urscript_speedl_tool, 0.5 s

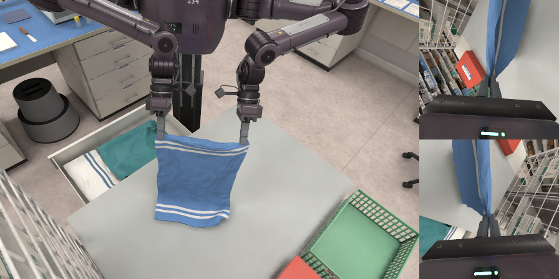R -106 658 518, -2 81 -59, -3 -59 -81, 4. L 151 658 510, -1 81 -58, 2 58 81, 4. Base. Camera 1816, 5 79 61, 100 -7 0

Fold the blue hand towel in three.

speedl(in_tool([-0.003, -0.119, 0.001, 0.32, 0.01, 0.00]), a=5) # right
rq_move(255) # right
speedl(in_tool([0.003, 0.121, 0.002, -0.31, 0.00, 0.00]), a=5) # left
rq_move(255) # left
set_base([0.000, 0.000, 0.000])
